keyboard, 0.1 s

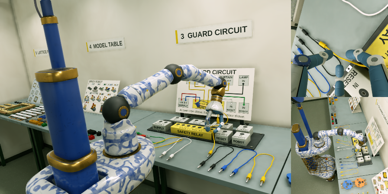R 283 497 1179, -35 85 -40, 55 53 65, 30, tips 0 -23 147, 20 11 147, -20 12 146. Base. Camera 1322, -3 24 97, 99 12 0

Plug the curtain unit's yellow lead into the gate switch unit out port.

> a4 f10 s9 k2 j1
